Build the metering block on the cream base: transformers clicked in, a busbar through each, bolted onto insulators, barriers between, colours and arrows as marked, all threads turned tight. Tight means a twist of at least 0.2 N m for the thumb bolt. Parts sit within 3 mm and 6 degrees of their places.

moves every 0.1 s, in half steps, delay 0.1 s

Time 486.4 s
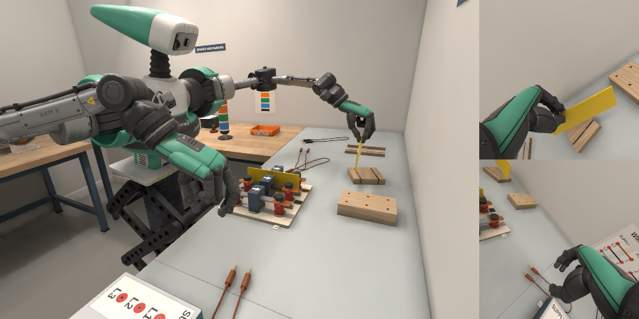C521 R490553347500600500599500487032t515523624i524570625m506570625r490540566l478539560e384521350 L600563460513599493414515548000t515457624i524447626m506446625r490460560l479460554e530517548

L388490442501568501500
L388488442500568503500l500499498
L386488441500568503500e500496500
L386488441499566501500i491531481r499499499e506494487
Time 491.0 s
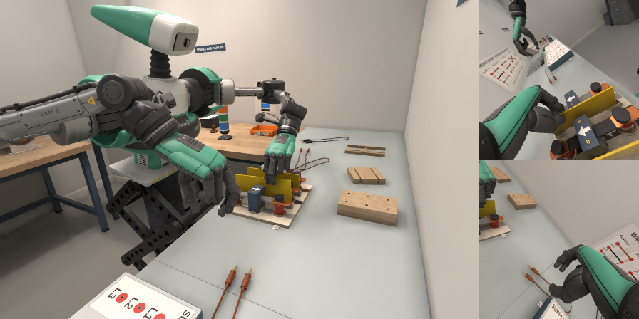C521 R490553347500600500599500487032t515523624i524570625m506570625r490540566l478539560e384522350 L524579421490599487543516589000t515458624i524447626m506446625r490457556l478458550e536528530

L496502504500498500500
L499502499500502500500
L496502496500504500500
L499500499500500500500
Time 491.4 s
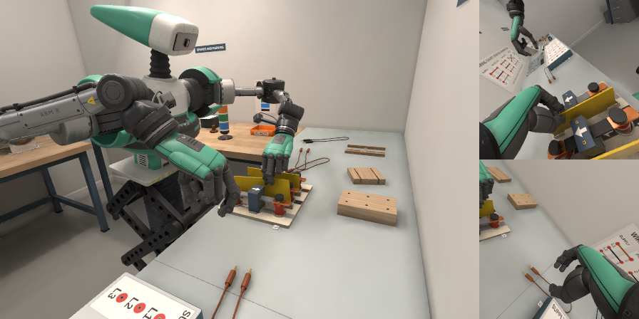C521 R490553347500600500599500487032t515523624i524570625m506570625r490540566l478539560e384522350 L523579422491599487543515589000t515458624i524447626m506446625r490457556l478458550e536528531

L502500504501494501500
L500500503501498501500
L498500496500504503500
L499500499499502501500
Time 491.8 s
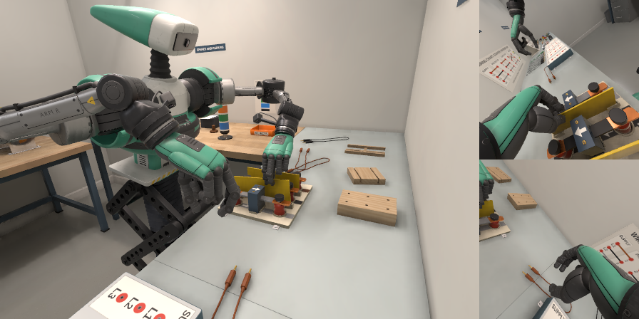C521 R490553347500600500599500487032t515523624i524570625m506570625r490540566l478539560e384522350 L523579422491599488542515589000t515458624i524447626m506446625r490457556l478458550e536528531

L502500504500496500500
L503502503503496503500
L503506497503500505500
L504510496503502508500
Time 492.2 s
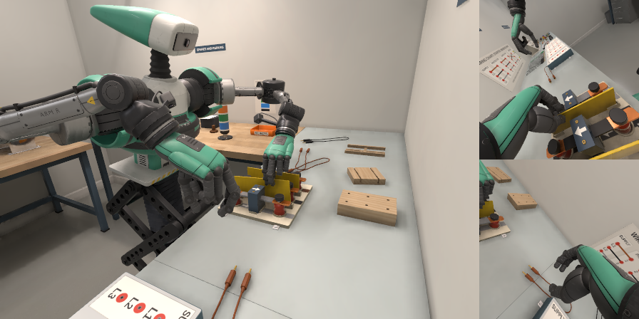C521 R490553347500600500599500487032t515523624i524570625m506570625r490540566l478539560e384522350 L523580422489599488541515590000t515458624i524447626m506446625r490457556l478458550e536528531

L505512497503502505500e502502489
L505512497503500505500
L504508498502500504500
L501506499
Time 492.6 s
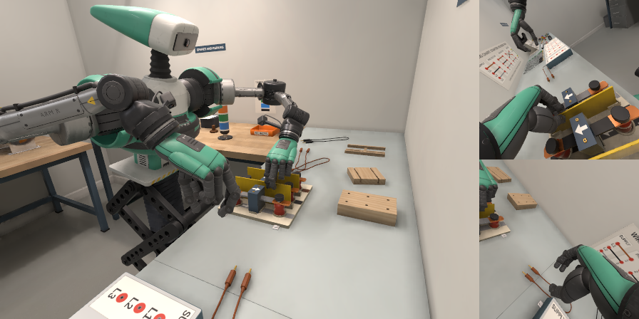C521 R490553347500600500599500487032t515523624i524570625m506570625r490540566l478539560e384522350 L524582421485598491541515590000t515458624i524447626m506446625r490457556l478458550e536529529

L500504500
hold
hold
Lt505470485i496518492m499514492
Lt499500500i500501500m500501500
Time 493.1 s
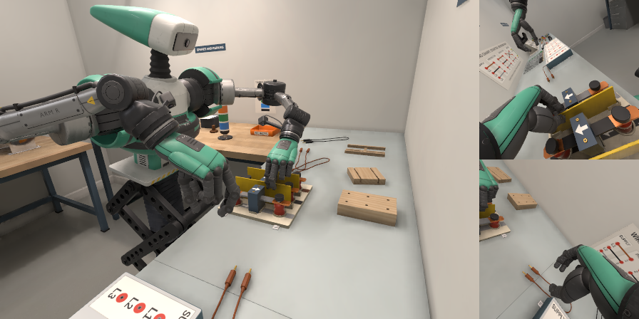C521 R490553347500600500599500487032t515523624i524570625m506570625r490540566l478539560e384522350 L524582421484598490541515590000t515458624i524447626m506446625r490457556l478458550e536530528

Lt500501500i501499500m500499500
Lt501501500i503499500m501499500
Lt501501499i501498499m500498499
Lt501502499i500498499m500498499
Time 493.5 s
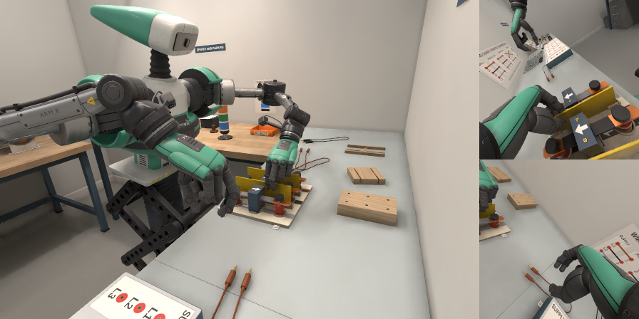C521 R490553347500600500599500487032t515523624i524570625m506570625r490540566l478539560e384522350 L524583421484598491541515590001t515460625i523445626m506444626r490457556l478458550e536530528

Lt500509499i500492499m500492499r500502503l500501503
Lt500509500i500493500m500493500r500501503
Lt500506501i500496500m500496501r500502507l501502506
Lt500501501m500501501r500500504l500501503
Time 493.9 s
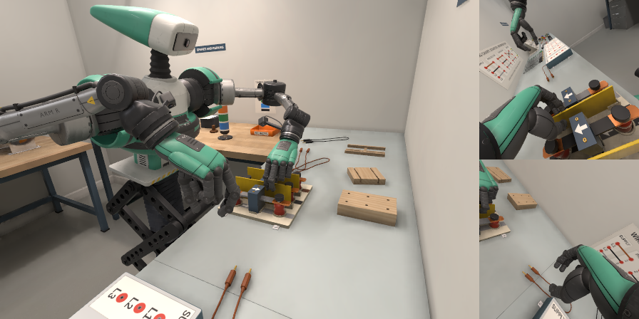C521 R490553347500600500599500487032t515523624i524570625m506570625r490540566l478539560e384522350 L524583421484598491541515590016t515468624i524438625m506437625r490458559l478459553e536530528

L500490500r500501503
L500472500r500500502l501501503
L500454500
L500442500r500500502
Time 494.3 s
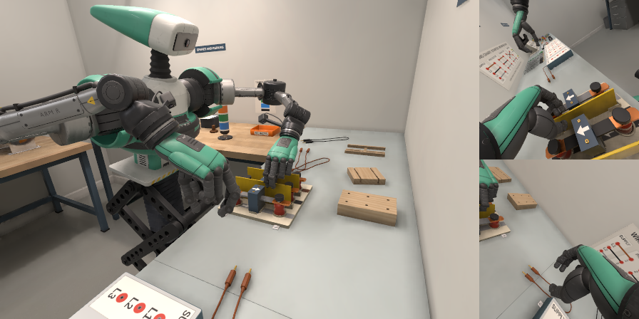C521 R490553347500600500599500487032t515523624i524570625m506570625r490540566l478539560e384522350 L524579421484598491541515590015t515468625i523438625m506439625r490459563l479461557e536529528

L500440500r500500502l500500502
L500450500e501474499
L499468501r500501501
Lr500501501
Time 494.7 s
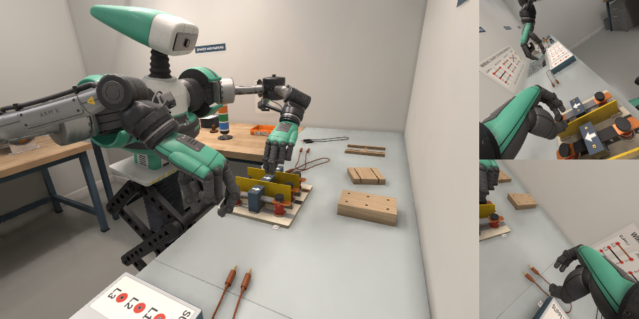C521 R490553347500600500599500487032t515523624i524570625m506570625r490540566l478539560e384522350 L524569421484598491541515590015t515468625i523438625m506439625r490459565l479461560e537525529

hold
hold
L503490521t500505500i500495500m500494500
L505480545t500511500i500489500m500489500
